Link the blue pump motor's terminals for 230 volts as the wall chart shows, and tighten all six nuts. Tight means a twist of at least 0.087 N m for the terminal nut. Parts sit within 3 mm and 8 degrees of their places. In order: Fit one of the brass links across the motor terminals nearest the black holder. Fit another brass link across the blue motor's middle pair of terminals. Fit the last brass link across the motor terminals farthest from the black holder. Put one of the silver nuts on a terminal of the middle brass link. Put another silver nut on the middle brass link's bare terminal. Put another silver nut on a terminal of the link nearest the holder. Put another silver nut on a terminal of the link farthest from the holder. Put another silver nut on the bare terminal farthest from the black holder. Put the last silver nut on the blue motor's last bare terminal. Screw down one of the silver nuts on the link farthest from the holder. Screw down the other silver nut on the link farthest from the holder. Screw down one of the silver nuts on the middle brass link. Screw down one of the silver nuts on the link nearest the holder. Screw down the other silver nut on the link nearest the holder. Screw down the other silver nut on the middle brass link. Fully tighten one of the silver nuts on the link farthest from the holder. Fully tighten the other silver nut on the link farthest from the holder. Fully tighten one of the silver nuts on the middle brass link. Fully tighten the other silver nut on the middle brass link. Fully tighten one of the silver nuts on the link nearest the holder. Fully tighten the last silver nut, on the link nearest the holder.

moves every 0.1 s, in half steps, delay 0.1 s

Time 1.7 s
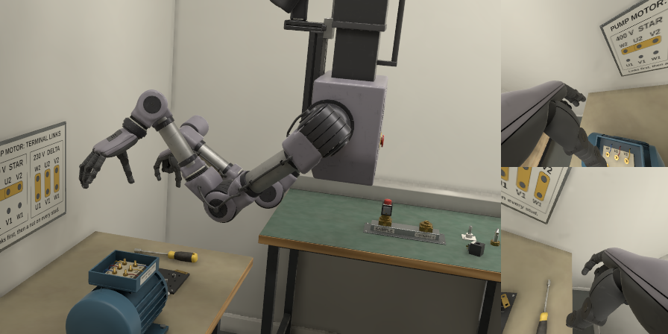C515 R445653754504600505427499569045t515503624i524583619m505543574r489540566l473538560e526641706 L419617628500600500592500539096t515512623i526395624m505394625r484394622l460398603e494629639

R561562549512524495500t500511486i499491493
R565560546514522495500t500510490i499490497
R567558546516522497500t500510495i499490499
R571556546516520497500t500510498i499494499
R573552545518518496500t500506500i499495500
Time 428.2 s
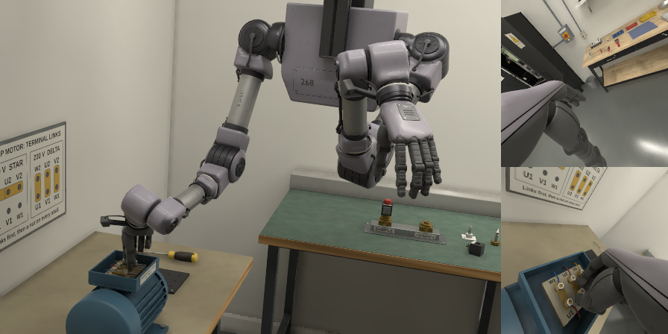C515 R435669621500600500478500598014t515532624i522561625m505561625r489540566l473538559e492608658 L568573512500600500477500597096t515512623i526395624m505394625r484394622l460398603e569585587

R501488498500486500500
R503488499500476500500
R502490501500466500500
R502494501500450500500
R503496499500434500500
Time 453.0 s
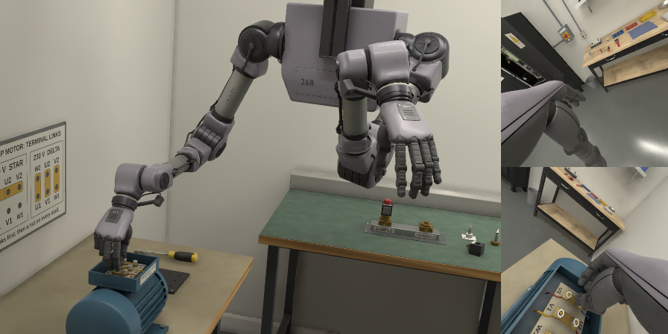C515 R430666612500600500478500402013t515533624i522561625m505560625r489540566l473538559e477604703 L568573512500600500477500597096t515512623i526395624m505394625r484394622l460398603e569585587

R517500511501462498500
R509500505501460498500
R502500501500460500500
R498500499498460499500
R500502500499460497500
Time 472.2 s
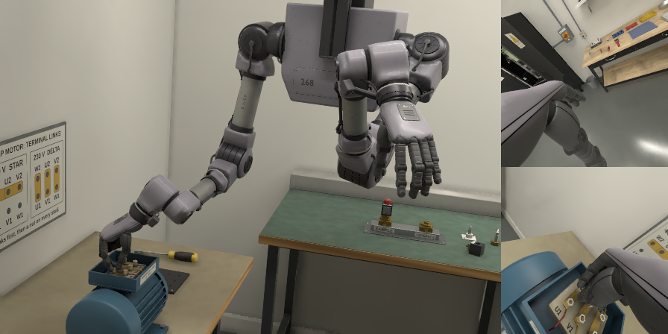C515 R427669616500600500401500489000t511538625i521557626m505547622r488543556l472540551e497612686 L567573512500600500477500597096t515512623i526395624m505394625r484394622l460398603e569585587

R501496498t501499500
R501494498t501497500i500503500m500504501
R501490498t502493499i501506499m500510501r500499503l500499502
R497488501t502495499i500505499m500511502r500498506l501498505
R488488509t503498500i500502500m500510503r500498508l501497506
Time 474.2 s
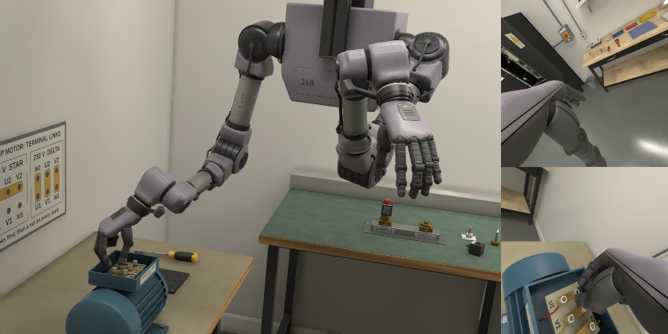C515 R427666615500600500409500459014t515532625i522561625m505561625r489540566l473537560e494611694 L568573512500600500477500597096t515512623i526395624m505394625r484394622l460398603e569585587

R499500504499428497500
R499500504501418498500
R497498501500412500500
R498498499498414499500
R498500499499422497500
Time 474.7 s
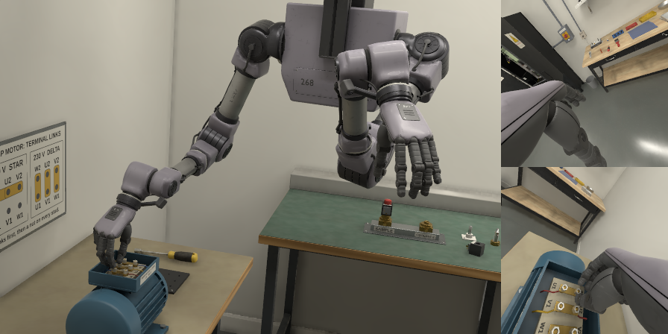C515 R427666616499600501455501411014t515532625i522561625m505561625r489540566l473537560e480605705 L567573512500600500477500597096t515512623i526395624m505394625r484394622l460398603e569585587

R498502499499432497500
R500506500499446497500
R500508500501458498500
R500510500500470500500
R500512500500480500500t500503500i500499500m500499500
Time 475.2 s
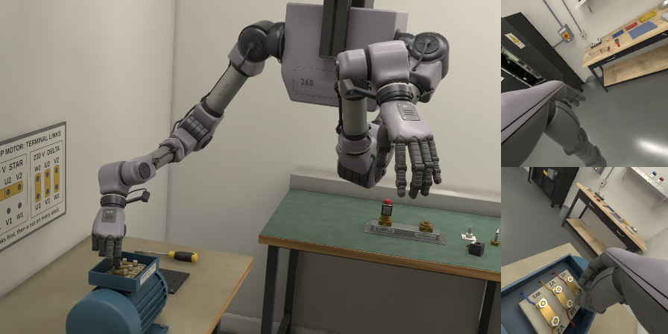C515 R427667616500600500511500401014t515532625i522561625m505561625r489540566l473537560e467598704 L567573512500600500477500597096t515512623i526395624m505394625r484394622l460398603e569585587

R502510501501488498500t500506500i500496500m500496500
R500506500i500496500
R500504500500500500500t500506500i500495500m500496500
Rt500501499i500495500m500496500
R500500500500502500500i500500499m500496500
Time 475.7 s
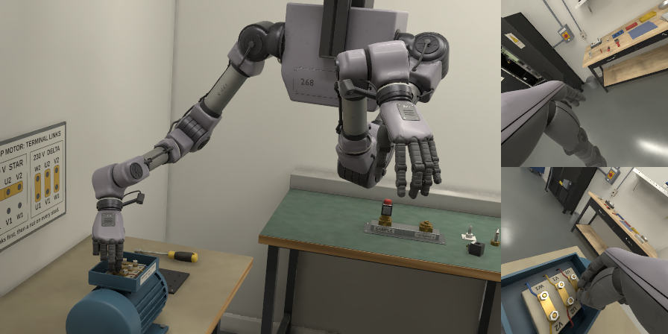C515 R427669616500600500521500402005t515537625i521557625m505557625r489540566l473537560e465598701 L567573512500600500477500597096t515512623i526395624m505394625r484394622l460398603e569585587

Rt501511496i500496498m500497498r500500499l500500499
R500500500500502500500t503521493i499492497m500494496r500500497l500500497
R500500500t504528488i499488495m500491494
R501500498500502500500t503525489i499488495m500490495r500500497
R501500498500504500500i499488495r500500497l500500498
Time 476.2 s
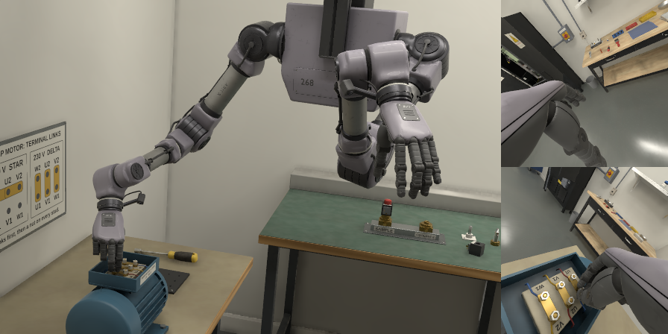C515 R427669616500600500520500402000t515540624i521556625m505555624r489540564l473538557e466598702 L567573512500600500477500597096t515512623i526395624m505394625r484394622l460398603e569585587

R499500496500508500500l500500498
R499500496500512500500r500500497l500500498
R499500496500514500500t504524490r500501497l500500498
R498500495498516499500
R498502495498518499500r500501497l500501498
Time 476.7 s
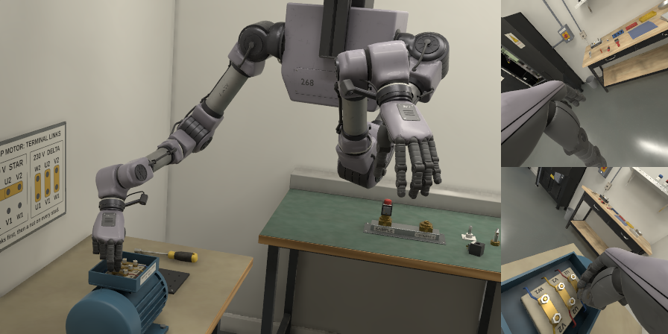C515 R427669616500600501512501401000t514540624i521555625m505555624r489541559l473537555e467599703 L568573512500600500477500597096t515512623i526395624m505394625r484394622l460398603e569585587

R498502495499518502500
R495500496499518502500
R495500496500518500500t506525489i499490496r500501499l500501498
R495500496500518500500
R495500496499518502500
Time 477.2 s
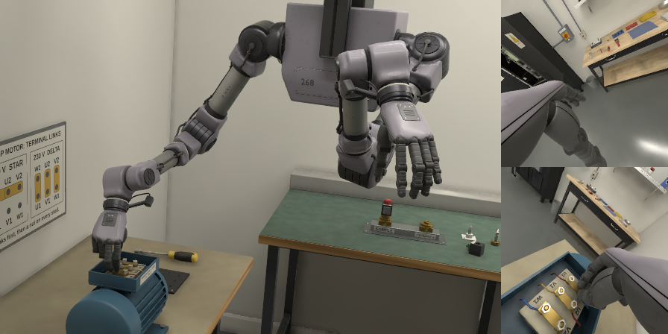C515 R427669616501600500496500400000t513539624i521554624m505554624r488542556l473539552e470600704 L568573512500600500477500597096t515512623i526395624m505394625r484394622l460398603e569585587

R495500496499520502500
R495500496500520500500
R494500498500518500500
R494500498499518502500
R494500498499518502500
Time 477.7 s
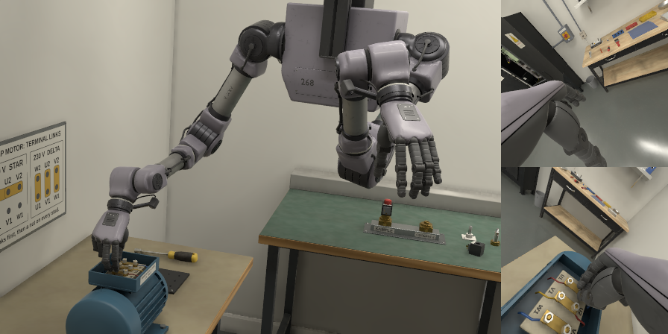C515 R427669616501600500479500402000t513539624i521554624m505555624r488543556l472539551e474602705 L568573512500600500477500597096t515512623i526395624m505394625r484394622l460398603e569585587

R494500498500520500500
R494500498500520500500
R494500498499516502500t508526488i499491496l500501500
R494500498499512502500
R492502497502510501500
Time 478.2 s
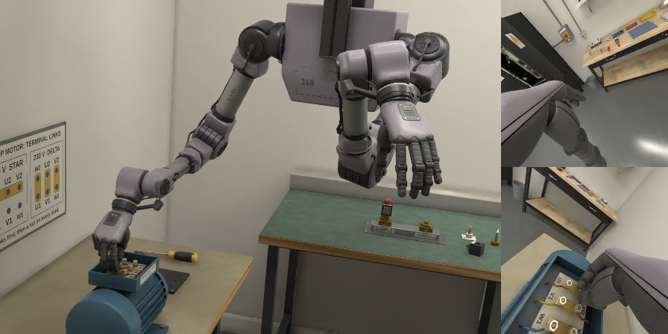C515 R427669615500600500464500407000t512539624i521554624m505555624r488543556l472539551e479604705 L568573512500600500477500597096t515512623i526395624m505394625r484394622l460398603e569585587

hold
R494500500t506520492i499494497m500492496
R496500501t502507498i500498499m500497499
R498498499500502500500t500499500i500501500m500501500
hold
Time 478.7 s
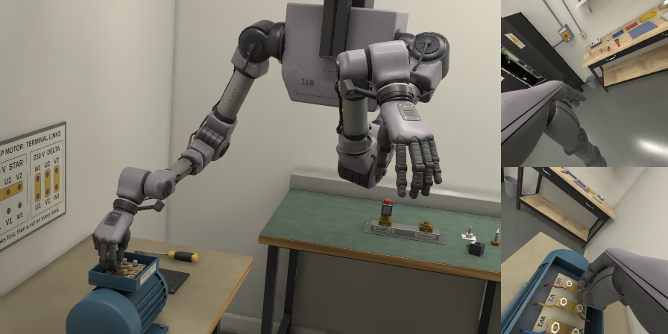C515 R427669615500600500460500408001t513539624i521554624m505555624r488543556l472540551e480605704 L568573512500600500477500597096t515512623i526395624m505394625r484394622l460398603e569585587

R500498500m500501500
R500496500t500500499i500501500m500501500
R499494502t500498500i500503500m500503500
R499490502t500497500i500504500m500504500
R498488499m500503500
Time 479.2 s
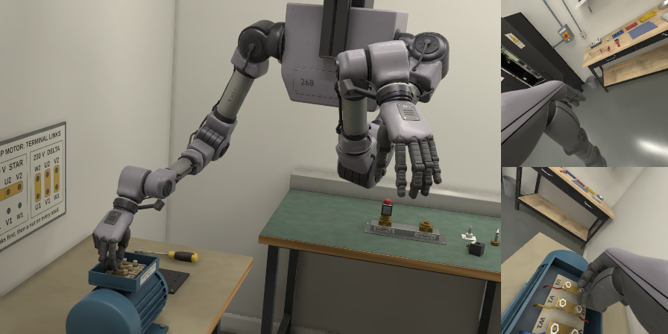C515 R427668615500600500459500409006t512536624i521557625m505557625r488543556l472540551e480605705 L567573512500600500477500597096t515512623i526395624m505394625r484394622l460398603e569585587

R485488495t502498500r500498505l500499504
R473488488r500499505
R467492486r500500506l500499504
R471496487r500499505l500499504
R483500494t501500500r500499505l500499504
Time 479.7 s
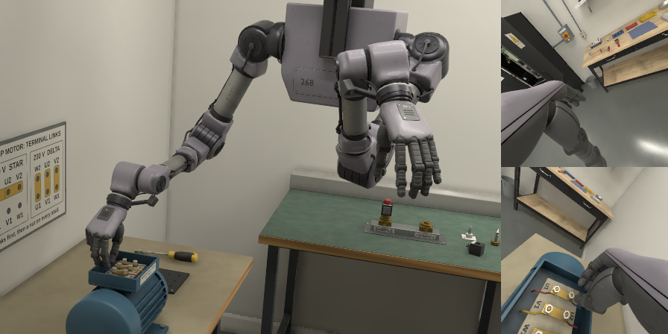C515 R423666613500600500459500409012t514533624i522560625m505560625r488541561l473539555e476603703 L567573512500600500477500597096t515512623i526395624m505394625r484394622l460398603e569585587

R492500497i500501500
Rm500501500l500499502
hold
R501500503
R506500507500494500500
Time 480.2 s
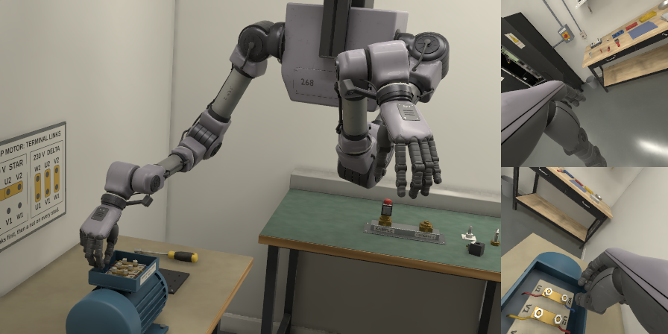C515 R420666612500600500459500409013t515533624i522561625m505561625r489540566l473537559e474603701 L567573512500600500477500597096t515512623i526395624m505394625r484394622l460398603e569585587

R510500512499486502500
R518500521500476500500
R525502530500466500500
R527500536500462500500
R526500533498462499500
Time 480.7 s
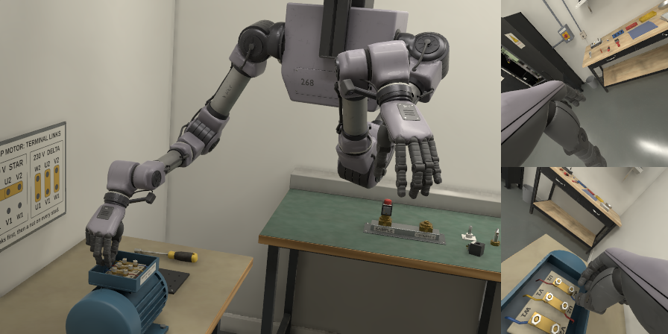C515 R424666617500600500475500403013t515533624i522561625m505561625r489540566l473537559e472600707 L567573512500600500477500597096t515512623i526395624m505394625r484394622l460398603e569585587

R521500525499462497500
R513500517501460498500
R505500508501454498500
R501500504500446500500
R498498499500438500500
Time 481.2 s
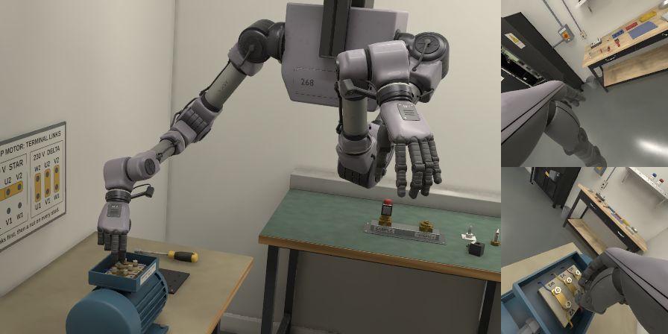C515 R429666623500600500513500401013t515533624i522561625m505561625r489540566l473537559e464594712 L568573512500600500477500597096t515512623i526395624m505394625r484394622l460398603e569585587

R498500499501430498500
R498500499501432498500
R499502497500442500500
R500506500500450500500
R501508498500460500500
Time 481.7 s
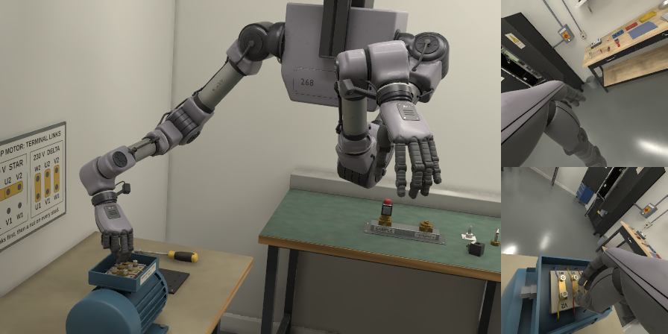C515 R428666623500600500566500425013t515533624i522561625m505561625r489540566l473537559e458594699 L567573512500600500477500597096t515512623i526395624m505394625r484394622l460398603e569585588

R500512500502470501500
R500512500502480501500t500501500m500499500
R500510500t500505500i500497500m500496500
R500506500500496500500
Rt500504500m500496500
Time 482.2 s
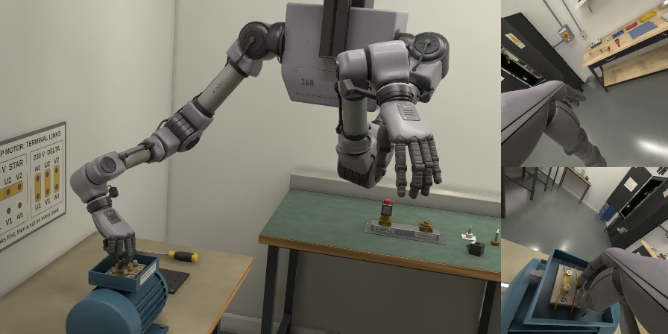C515 R429669623500600500583500444011t515534624i522561625m505560625r489540566l473537559e459596690 L567573512500600500477500597096t515512623i526395624m505394625r484394622l460398603e569585588

Rt500499500i500497500m500496500
R500500500502502501500t500499500i500497501m500496501
R500502500500504500500m500495500
R499502502500506500500t500504499i500500499m500499499
R499500502500512500500t501512496i500497498m500497497r500500498l500500498
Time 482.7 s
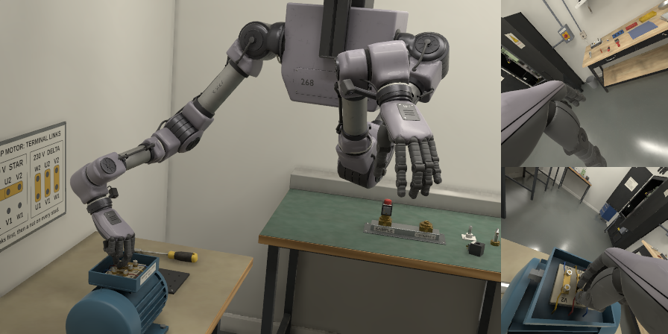C515 R429669623500600500582500443005t515535625i521557626m505554626r489540566l473537559e459596690 L568573512500600500477500597096t515512623i526395624m505394625r484394622l460398603e569585587

R499500502500520500500t502519493i499493496m500493495r500500497
R502500501500528500500t502516494l500500497
R502500501500536500500t502511496i500494498m500494497r500500497
R502500501500540500500t502512496m500493497r500500497l500500498
R502500501500540500500t502514495i499493498m500492496l500500498
